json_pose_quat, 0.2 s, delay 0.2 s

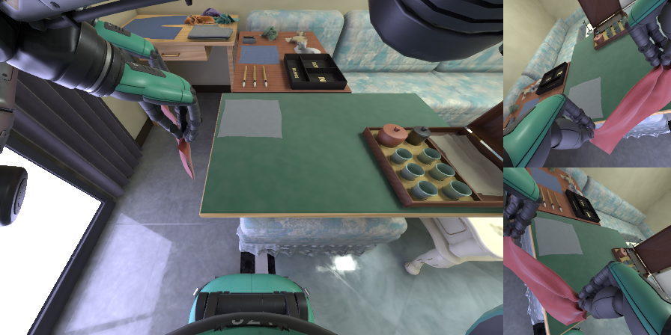R 418 135 995, 0 1 -100, 68 -73 -1, 0, tips 14 40 125, 21 52 126, 4 50 126, -12 47 122, -28 49 110. L 569 238 990, 0 -1 -100, -39 92 0, 0, tips 13 -44 124, 21 -55 127, 4 -57 124, -13 -49 121, -27 -50 109. Base. Head 0 42. Camera 171 0 1213, 59 0 -81, 0 -100 0
{"right": {"position": [0.418, 0.135, 0.995], "rotation": [0.003, -0.931, -0.366, -0.001], "gripper": 0.000, "thumb": [0.014, 0.040, 0.125], "index": [0.021, 0.052, 0.126], "middle": [0.004, 0.050, 0.126], "ring": [-0.012, 0.047, 0.122], "little": [-0.028, 0.049, 0.110]}, "left": {"position": [0.569, 0.238, 0.990], "rotation": [0.002, 0.199, -0.980, 0.003], "gripper": 0.000, "thumb": [0.013, -0.044, 0.124], "index": [0.021, -0.055, 0.127], "middle": [0.004, -0.057, 0.124], "ring": [-0.013, -0.049, 0.121], "little": [-0.027, -0.050, 0.109]}, "base": [0.000, 0.000, 0.000], "head": [-0.001, 0.734]}

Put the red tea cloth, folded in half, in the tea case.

{"right": {"position": [0.418, 0.136, 0.995], "thumb": [0.017, 0.060, 0.117], "index": [0.020, 0.039, 0.121], "middle": [0.005, 0.045, 0.123]}, "left": {"position": [0.569, 0.239, 0.990], "thumb": [0.017, -0.062, 0.118], "index": [0.020, -0.039, 0.121], "middle": [0.004, -0.056, 0.124]}, "base": [0.002, -0.011, -0.012], "head": [0.001, 0.734]}
